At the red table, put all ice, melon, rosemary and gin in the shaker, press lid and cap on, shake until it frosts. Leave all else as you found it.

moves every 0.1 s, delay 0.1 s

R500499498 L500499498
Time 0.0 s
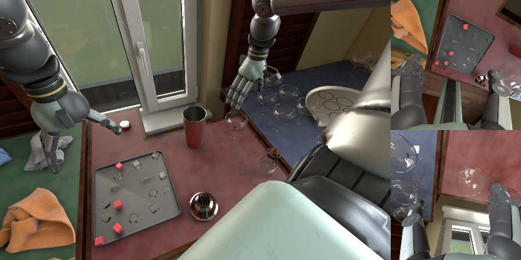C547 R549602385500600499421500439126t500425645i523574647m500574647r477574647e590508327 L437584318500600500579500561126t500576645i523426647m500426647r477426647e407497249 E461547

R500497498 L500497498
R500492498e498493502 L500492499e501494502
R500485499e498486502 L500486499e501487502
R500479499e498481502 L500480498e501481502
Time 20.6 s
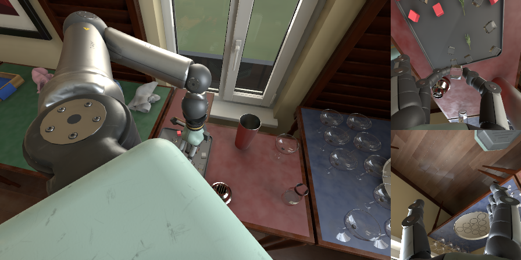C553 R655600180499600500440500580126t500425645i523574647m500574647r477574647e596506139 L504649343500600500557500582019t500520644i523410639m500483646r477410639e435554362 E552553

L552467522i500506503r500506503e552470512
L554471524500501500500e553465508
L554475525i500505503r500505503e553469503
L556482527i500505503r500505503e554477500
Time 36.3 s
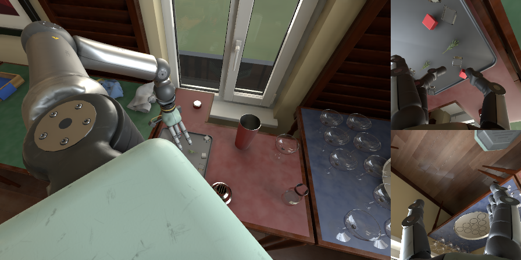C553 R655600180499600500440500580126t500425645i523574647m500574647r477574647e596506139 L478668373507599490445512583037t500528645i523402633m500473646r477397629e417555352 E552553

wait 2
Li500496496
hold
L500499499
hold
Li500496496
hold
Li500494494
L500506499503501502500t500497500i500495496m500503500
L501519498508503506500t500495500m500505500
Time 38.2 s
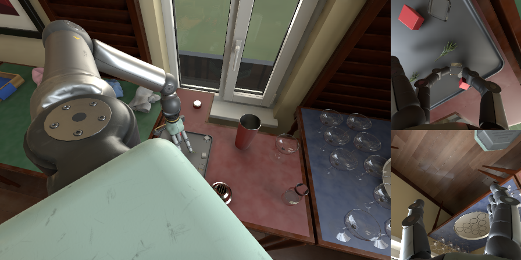C553 R655600180499600500440500580126t500425645i523574647m500574647r477574647e596506140 L478679372500600500448500585021t500520645i523397629m500482647r477397629e425556357 E552553

L501493499t500492497i500506505m500513495r500506505
L506481499i500506505r500506505
L516469499t500491497i500506505m500513495r500506505
L529461498i500506505r500506505
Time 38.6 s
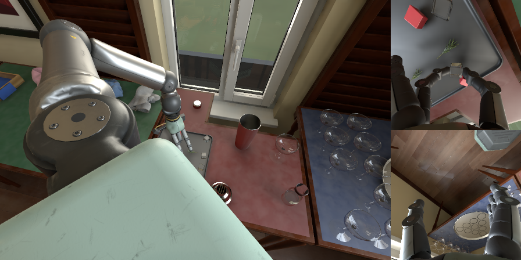C553 R655600180499600500440500580126t500425645i523574647m500574647r477574647e596506139 L480674372500600500447500585020t500520645i523403634m500483646r477403634e423555356 E552553

L540457497i500507505r500507505
L544459497i500507505r500507504
L547460497r500506504
Re501500501 L547462496i500505503r500507504e538487516
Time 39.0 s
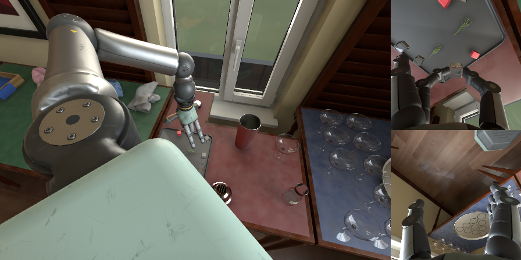C553 R655600180499600500440500580126t500425645i523574647m500574647r477574647e596506139 L498656371500600500447500585019t500520645i523410639m500483646r477411640e433553361 E552553

L548464496r500507504e541484516
L549466497r500505503e544484514
L551469496i500503501r500504502e550478511
L554471496e556469507
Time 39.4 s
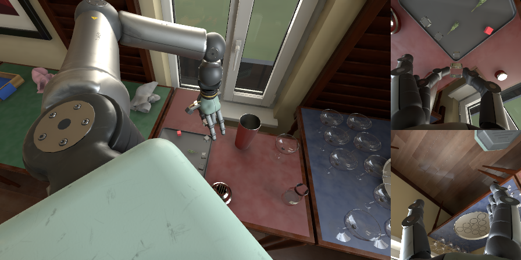C553 R655600180499600500440500580126t500425645i523574647m500574647r477574647e596506139 L519641369500600500447500585019t500520645i523414642m500483646r477417643e452545366 E552553

L556476496i500503502e558471503
L556484496i500505502r500502500e559482499
L553493496e556491496
L546500496i500502501r500502501
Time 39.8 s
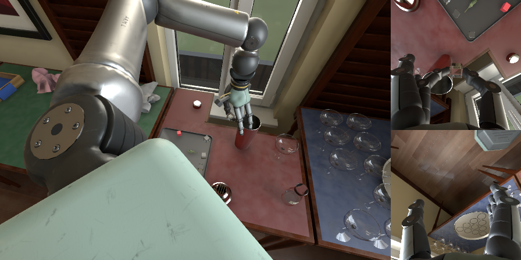C553 R655600180499600500440500580126t500425645i523574647m500574647r477574647e596506139 L543632367499600500447500585019t500520645i523419644m500483646r477421644e476536366 E552553

L533506497i500502501
L519510499
L509508500
hold
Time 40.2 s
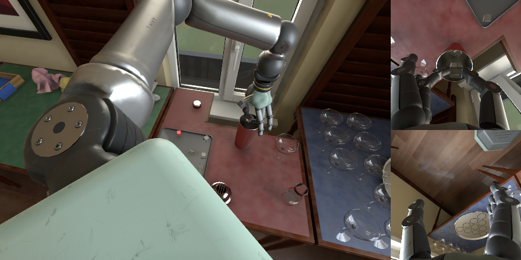C553 R654600180499600500440500580126t500425645i523574647m500574647r477574647e595506139 L556634366499600500447500585019t500520645i523421645m500483646r477422645e487537364 E552553

L499500500
hold
hold
hold
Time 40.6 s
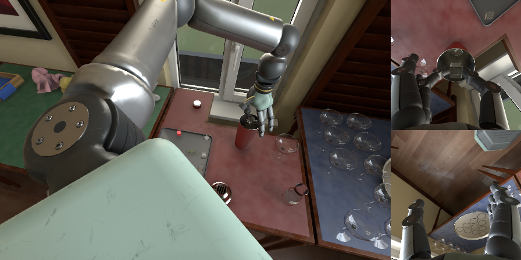C553 R654600180499600500440500580126t500425645i523574647m500574647r477574647e595506139 L557635366500600500448500585019t500520645i523422645m500483646r477422645e487537364 E552553

hold
L497499501
hold
hold
hold
